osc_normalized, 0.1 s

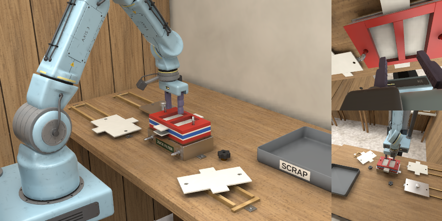R 508 90 136, 0 0 -100, 1 -100 0, 53. Base. Camera -273 -1059 634, 52 78 -35, 82 -57 -5

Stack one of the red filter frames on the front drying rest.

[0.022, -0.034, -0.009, 0.000, 0.000, 0.000, -0.47, 0.000, 0.000, 0.000]
